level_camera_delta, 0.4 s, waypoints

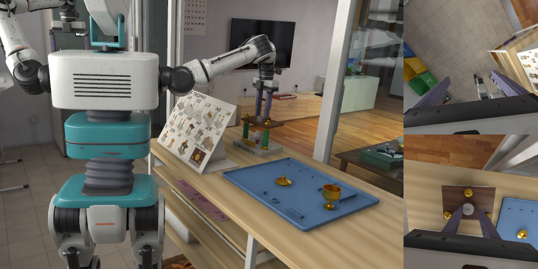R 302 391 1520, 0 100 0, 51 0 -86, 48. L -570 185 1515, 0 100 0, 99 0 11, 128. Base. Camera 567, 1 32 95, 100 -5 0

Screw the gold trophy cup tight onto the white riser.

R538487354500467500500 L500500499500500500500 B500500500
